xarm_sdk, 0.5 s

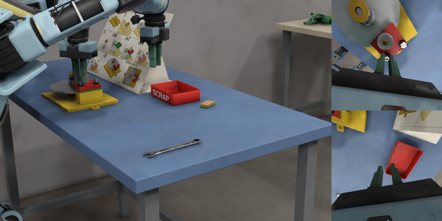R 568 -149 132, -1 0 -100, 87 50 -1, 22. L 342 -59 94, 0 0 -100, 59 -81 0, 12. Base. Camera -326 -1636 533, 50 81 -31, 84 -54 -2
right.set_servo_cartesian([567.6, -149.0, 132.5, -179.4, 0.0, 120.1])
right.set_gripper_position(174)
left.set_servo_cartesian([341.5, -58.5, 94.2, -179.9, 0.0, 36.1])
left.set_gripper_position(93)
base.move(0.0, 0.0, 0.0)

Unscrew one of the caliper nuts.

right.set_servo_cartesian([567.7, -149.1, 132.3, -179.4, 0.0, 120.1])
left.set_servo_cartesian([342.3, -58.5, 94.3, -179.9, -0.1, 102.4])
left.set_gripper_position(0)
base.move(-0.1, 0.0, 0.0)
